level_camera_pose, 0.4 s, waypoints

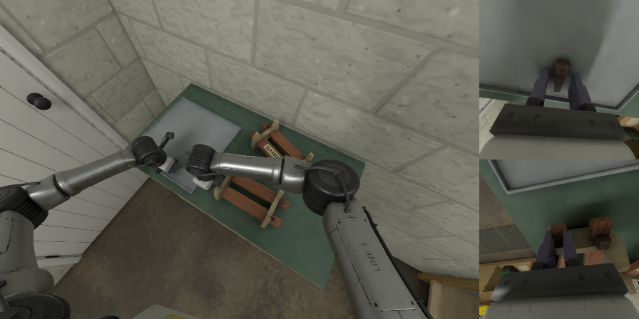R -95 628 209, 7 100 -4, 52 0 86, 17. L -288 681 298, 7 99 12, 88 0 -48, 37. Base. Head 15 64. Camera 701, 0 90 44, 100 0 0
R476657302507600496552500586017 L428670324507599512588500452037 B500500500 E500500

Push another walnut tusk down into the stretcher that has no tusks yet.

R476657302507600495552501586030 L428670324507599512588500452000 E499500
